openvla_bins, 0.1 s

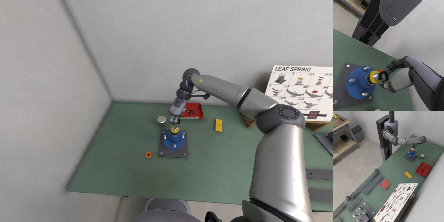R 51 44 523, 1 65 76, -62 60 -51, 22, tips 13 23 104, 20 57 105, 6 57 105, -8 36 46. Base. Head 4 49. Camera 646, 0 -66 -75

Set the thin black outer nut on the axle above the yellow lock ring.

127 129 128 128 98 95 23 128 128 128 128 128 128 128 128 128 128 128 128 128 128 128 128 128
